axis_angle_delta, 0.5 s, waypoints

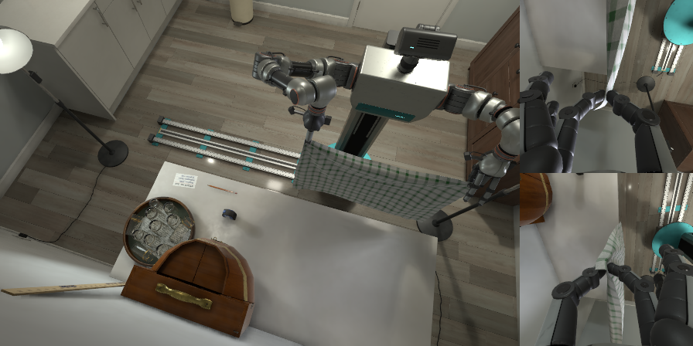R 493 -303 1313, 24 0 -97, -97 0 -24, 0, tips 0 -9 145, 23 77 145, 0 7 148, -23 78 145. L 494 284 1313, 24 -1 -97, -97 1 -24, 0, tips 0 8 146, 23 -77 145, 0 -7 148, -23 -78 145. Base. Camera 1069 -283 2272, -37 -15 -92, -31 95 -3

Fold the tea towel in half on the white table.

right position: 0.1 0.7 -2.6; rotation: -0.21 0.98 0.00 1.1; thumb: 0.0 2.8 -1.7; index: 0.0 0.0 0.0; middle: 0.0 -4.1 -3.0; ring: 0.0 0.0 0.0
left position: 0.1 0.8 -2.6; rotation: 0.09 1.00 0.00 1.2; thumb: 0.0 -2.8 -1.7; index: 0.0 -0.1 0.0; middle: 0.0 4.0 -3.1; ring: 0.0 -0.1 0.0
base: 0.0 0.0 0.0
